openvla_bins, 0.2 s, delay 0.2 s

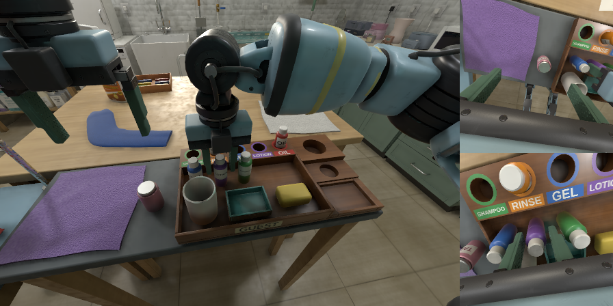R -20 29 376, 0 75 67, 99 -11 13, 40. L -192 -35 260, 0 74 67, 99 -10 11, 110. Base. Head -9 42. Camera 338, 0 -74 -67

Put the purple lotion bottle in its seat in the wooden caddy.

128 128 128 128 127 129 86 128 128 128 128 128 128 255 128 128 128 128 128
